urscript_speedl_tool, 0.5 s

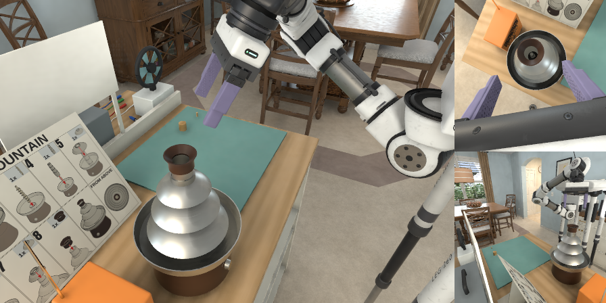R -30 232 417, -46 88 -10, -20 0 98, 86. Base. Camera 654, 0 62 79, 100 0 0

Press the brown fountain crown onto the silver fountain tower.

speedl(in_tool([0.000, 0.001, -0.005, 0.00, 0.00, 0.00]), a=5)
rq_move(56)
set_base([0.000, 0.000, 0.000])
